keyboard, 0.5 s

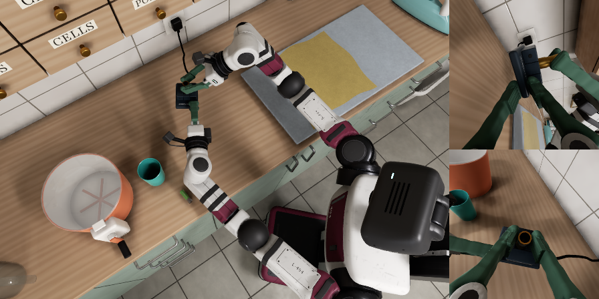R -118 760 497, -80 59 -10, -7 8 99, 18. L -101 821 452, -10 12 99, 6 -99 12, 11. Camera 960, -1 93 36, 100 1 0

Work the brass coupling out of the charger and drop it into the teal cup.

R> a1 s4 i5 e1 x17 L> x11
